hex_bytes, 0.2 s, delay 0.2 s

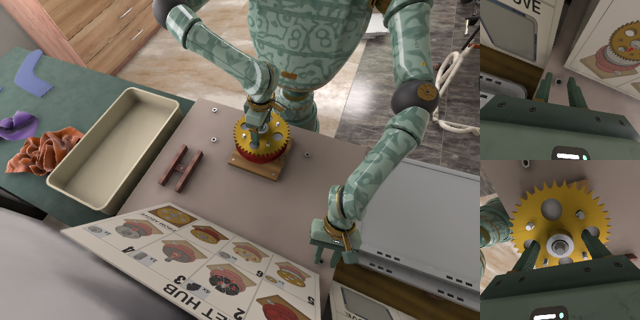R 11 618 452, 1 100 0, -42 0 -91, 82. L 164 710 80, -13 88 -47, -97 0 26, 31. Base. Camera 755, -8 87 49, 100 9 0

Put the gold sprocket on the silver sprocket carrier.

8007FE80D800800800192800800800800800800B8D800800800
